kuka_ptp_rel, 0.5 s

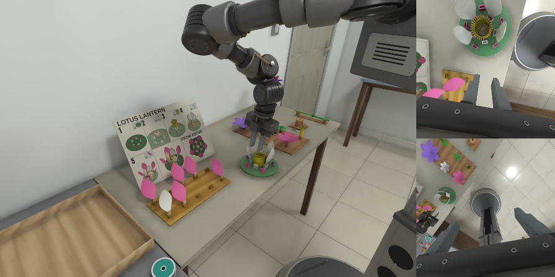R joints 138 28 -94 133 -71 43 -147, 342 -156 613, 0 0 -100, -20 -98 0, 110. L joints 75 40 -125 125 -59 -40 -79, 339 287 165, 11 4 -99, -92 -36 -11, 24. Torso joints 927. Base. Camera -318 726 623, 82 -31 -49, -35 -94 0

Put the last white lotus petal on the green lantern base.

R: PTP_REL {A1 -0.11, A2 -0.30, A3 -0.03, A4 -0.16, A5 0.03, A6 -0.11, A7 0.09}
L: PTP_REL {A1 0.17, A2 22.58, A3 2.00, A4 -7.34, A5 7.99, A6 14.07, A7 -29.93}
